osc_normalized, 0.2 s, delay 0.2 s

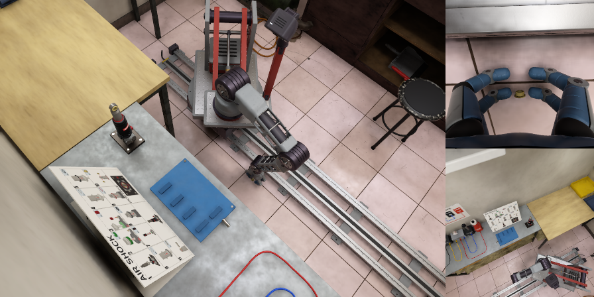R 471 196 -2, -3 5 -100, 70 71 1, 27, tips 18 -22 131, 18 21 131, -18 22 130, -18 -22 130. Base. Camera 1178 -112 1907, -43 5 -90, 0 100 6

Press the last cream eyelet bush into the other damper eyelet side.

[0.000, 0.000, 0.027, 0.000, 0.000, 0.000, 0.56, 0.000, 0.000, 0.000, 0.000, 0.000, 0.000, 0.000, 0.000, 0.000, 0.000, 0.005, 0.007, 0.000, 0.000, 0.000]
